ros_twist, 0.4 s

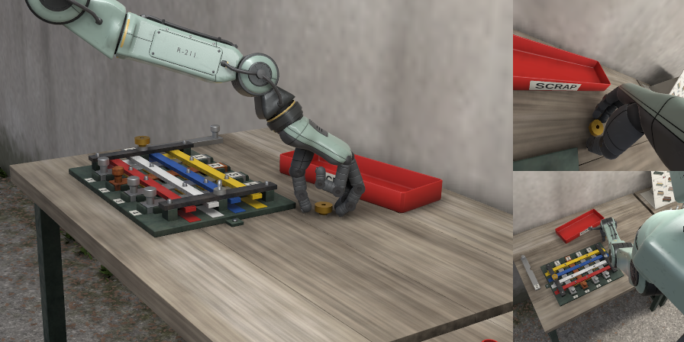R 699 -348 7, 0 0 -100, 74 -67 0, 40, tips 19 26 148, 31 85 150, 8 87 150, -13 49 72. Base. Camera -262 -1365 501, 59 75 -30, 78 -62 1

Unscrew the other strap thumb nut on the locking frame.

twist: {linear: {x: -0.003, y: 0.008, z: 0.061}, angular: {x: 0.00, y: 0.00, z: -0.02}}
gripper: {position: 0.042}
thumb: {thumb_x: 0.000, thumb_y: 0.003, thumb_z: 0.000}
index: {index_x: 0.000, index_y: 0.000, index_z: 0.000}
middle: {middle_x: 0.000, middle_y: -0.003, middle_z: 0.000}
ring: {ring_x: 0.000, ring_y: 0.000, ring_z: 0.011}
cmd_vel: {linear: {x: 0.000, y: 0.000}, angular: {z: 0.000}}
